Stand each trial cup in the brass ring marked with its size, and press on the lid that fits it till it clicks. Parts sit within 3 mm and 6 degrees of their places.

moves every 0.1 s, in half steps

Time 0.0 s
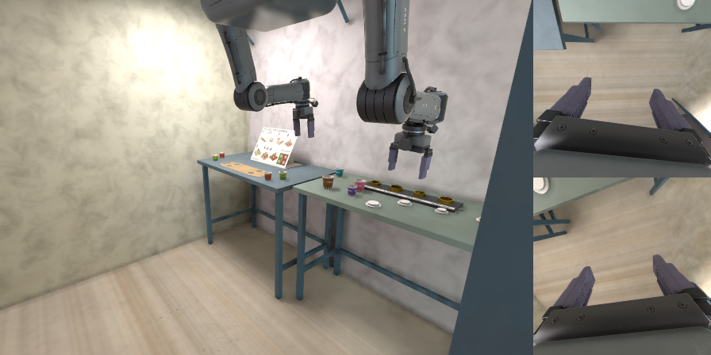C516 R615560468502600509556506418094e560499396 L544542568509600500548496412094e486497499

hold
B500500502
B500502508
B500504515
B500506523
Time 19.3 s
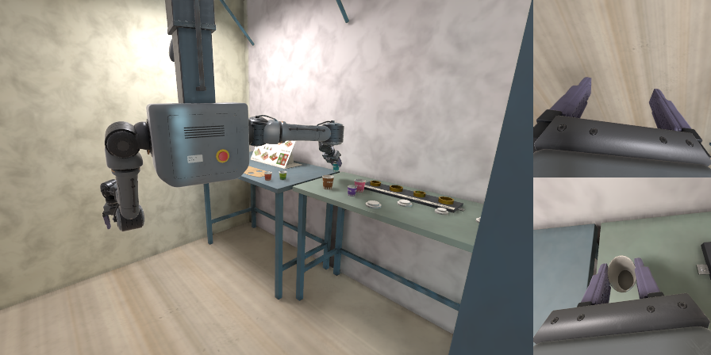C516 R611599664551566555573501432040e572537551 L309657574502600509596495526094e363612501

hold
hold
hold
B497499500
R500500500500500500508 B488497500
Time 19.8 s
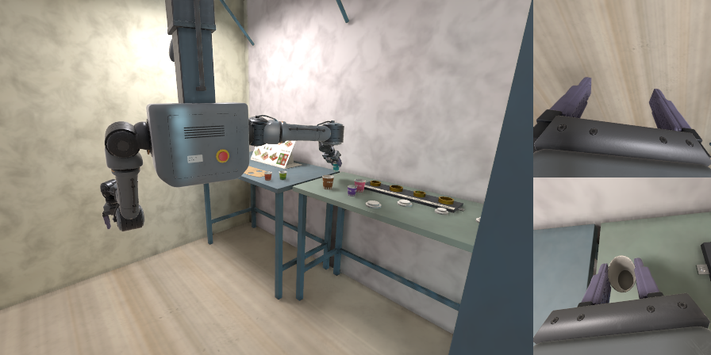C516 R611599664551566555573501432039e573537551 L309657574502600509596496526094e363612501

B476494500
B463491500
R506502492 B453489500
B445487500
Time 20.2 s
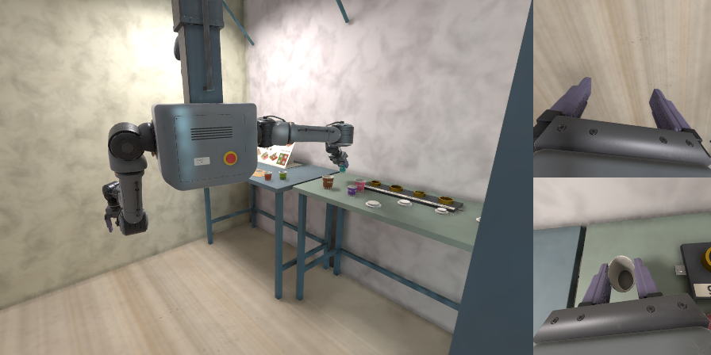C516 R621599652551566555573501432038e582537539 L319657562502600509596495526094e373612489

B441486500
B440486500
B441486500
B445487500
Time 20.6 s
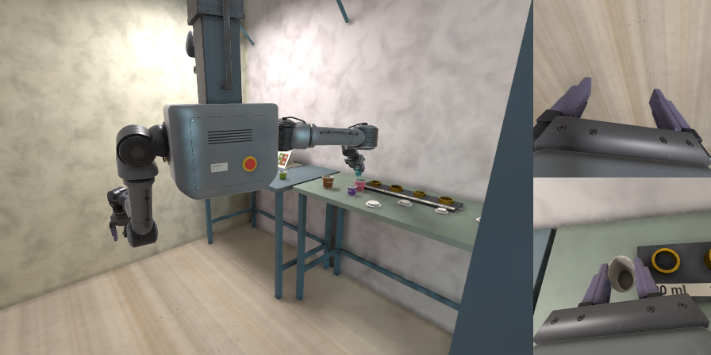C516 R638599631551566555573500432038e599537518 L336657541502600509596495526094e390612468

B452488500
B461490500
B472493500
B484497500
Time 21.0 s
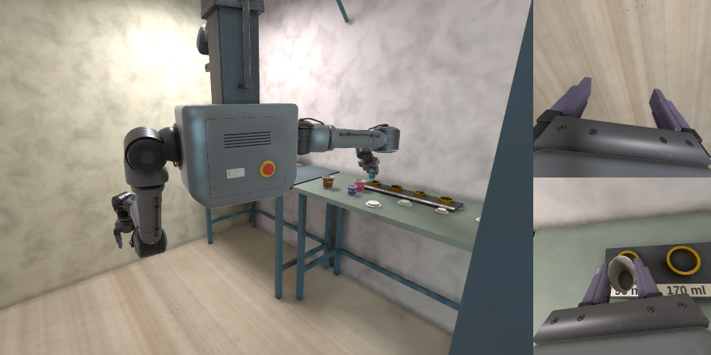C516 R651599617551566555573500432038e611537504 L349658526502600509596495526094e402612454

hold
hold
hold
hold
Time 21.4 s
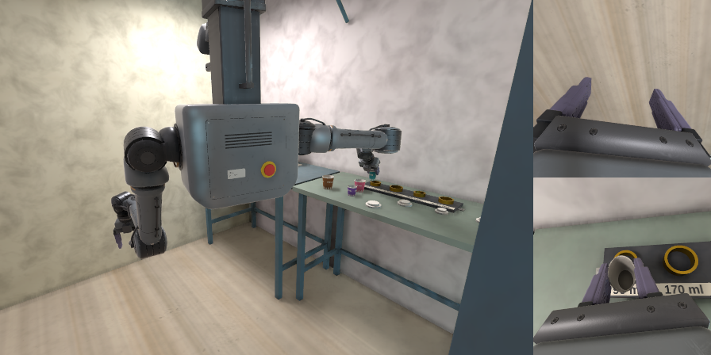C516 R650599617551566555573501432038e612537503 L348657526502600509596496526094e402612453

hold
hold
hold
hold
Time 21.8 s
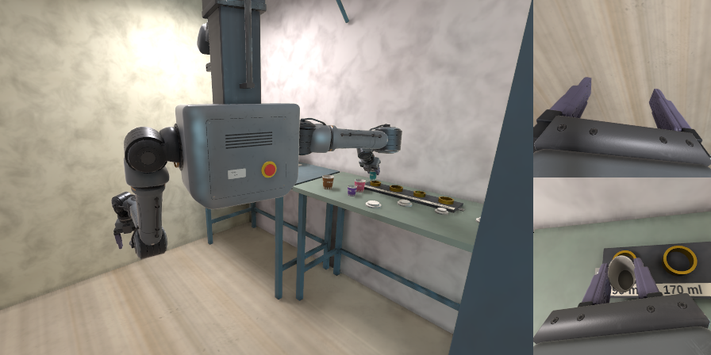C516 R651599616551566555573501432038e612537503 L349657526502600509596496526094e402612453

hold
hold
R505500506
R514502515
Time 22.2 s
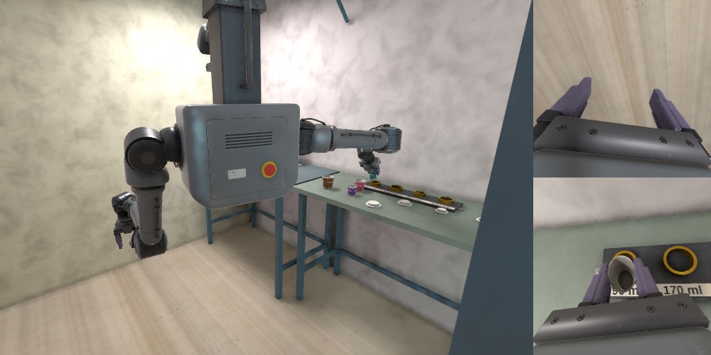C516 R651599616551566555573501432038e612537504 L349657526502600509596496526094e402612453

R522504523
R527506529
R529510528
R526514525
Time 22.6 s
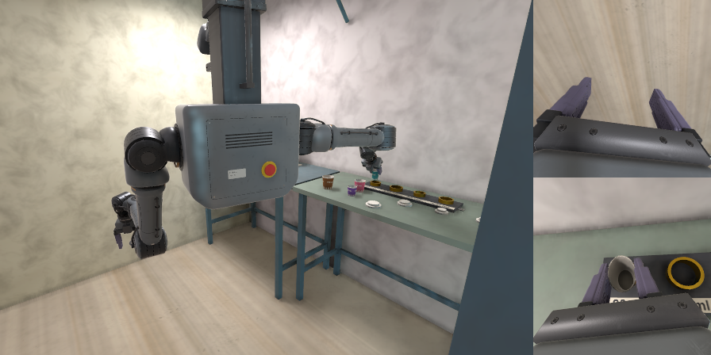C516 R657601622551566555573501432038e610536511 L349657526502600509596496526094e402612453

R516516518
R508520509
R504524502
R500526500
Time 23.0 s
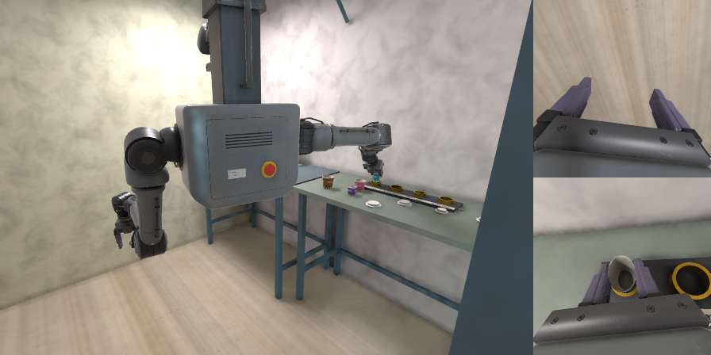C516 R659605625551566555573501432038e608535516 L349657526502600509596496526094e402612453

R499524499
R499522499500500500533
R500514500
hold
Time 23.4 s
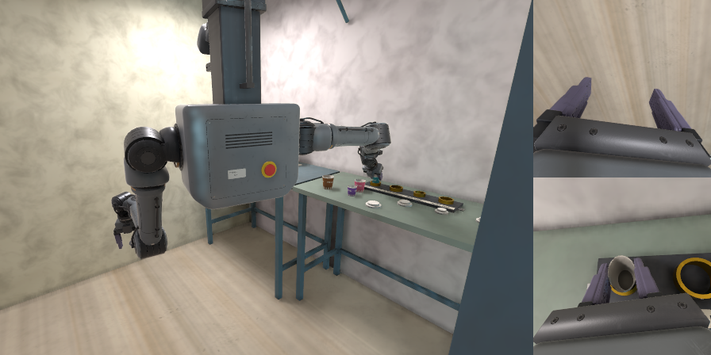C516 R659609625551566555573500432038e607535518 L349657526502600509596496526094e402612453

hold
hold
hold
hold
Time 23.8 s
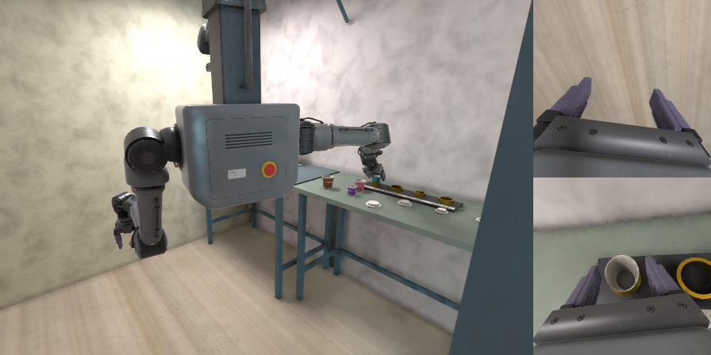C516 R659609625551566555573500432071e607535518 L349657526502600509596496526094e402612453

hold
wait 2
R495490494
R488478490
R469472485500498500500
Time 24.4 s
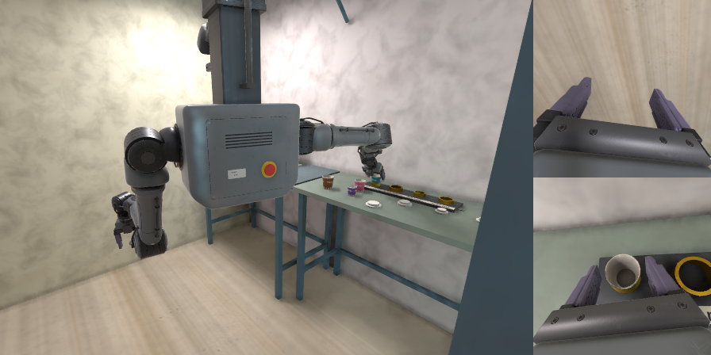C516 R658607624551566555573501432071e608535515 L349657526502600509596496526094e402612453

R450470481500496500510e514510454
R426474482499494501500
R407478482497490503500
R401482485496486501500
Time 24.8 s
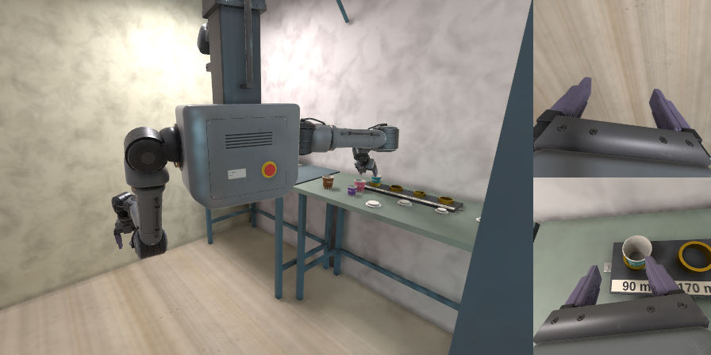C516 R642601620547567557577501436075e611536506 L349657526502600509596496526094e402612453

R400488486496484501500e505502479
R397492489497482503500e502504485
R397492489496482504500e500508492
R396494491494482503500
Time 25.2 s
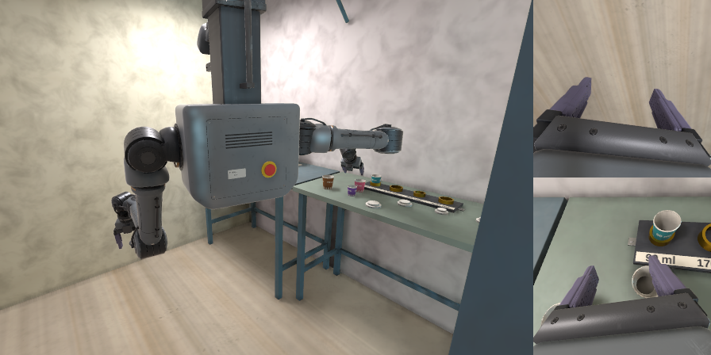C516 R620599617539569561584500446081e612537502 L349657526502600509596496526094e402612453

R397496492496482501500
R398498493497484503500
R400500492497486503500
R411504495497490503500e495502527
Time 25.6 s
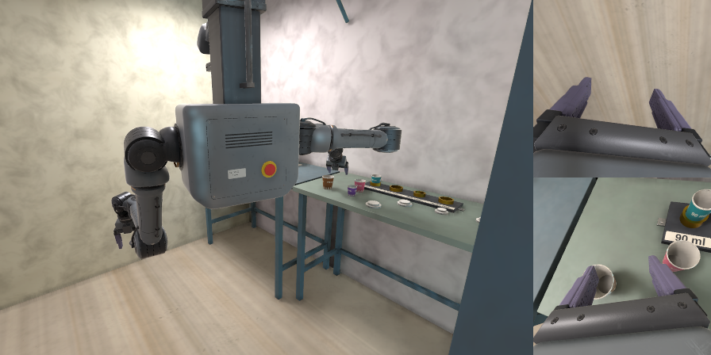C516 R598598615531571563590500457081e611536505 L349657526502600509596496526094e402612453

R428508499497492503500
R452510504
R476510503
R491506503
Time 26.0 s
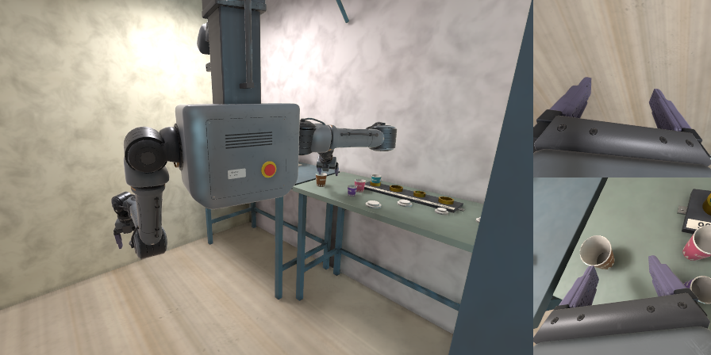C516 R586600615528572564592500460081e610536510 L349657526502600509596496526094e402612453

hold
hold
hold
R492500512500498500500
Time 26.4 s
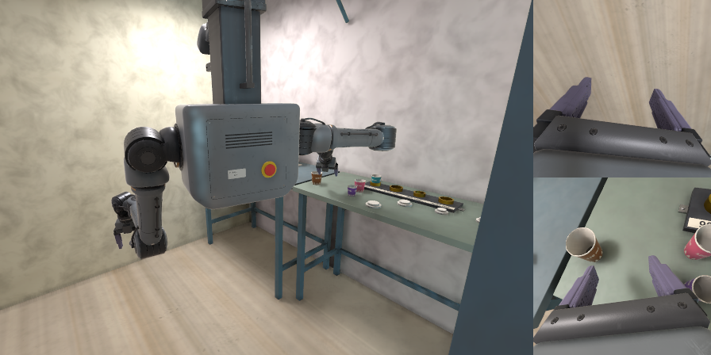C516 R586600616527572564592500460081e610536510 L349657526502600509596496526094e402612453

R485498528
R473498553501492499500
R462498571504486499500
R459500574504486499500
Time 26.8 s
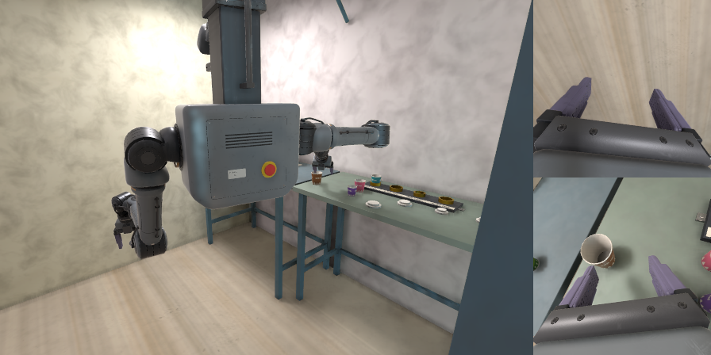C516 R580600626524571566594500466081e607534519 L349657526502600509596496526094e402612453

R462500568504488499500
R474500549503492497500
R485502528501496499500
R492500512
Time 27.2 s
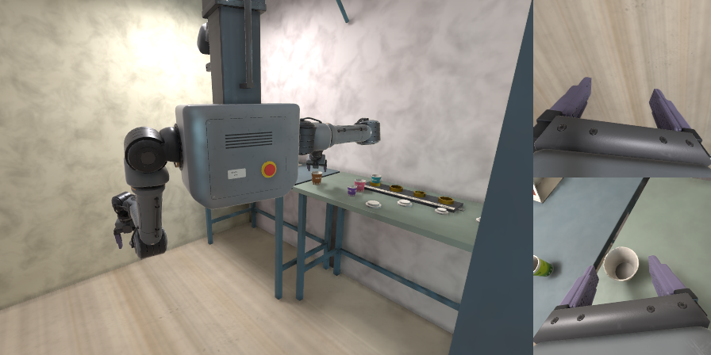C516 R574600637521570569596500472081e602533529 L349657526502600509596496526094e402612453

hold
hold
R504512507500500500497
R506526516
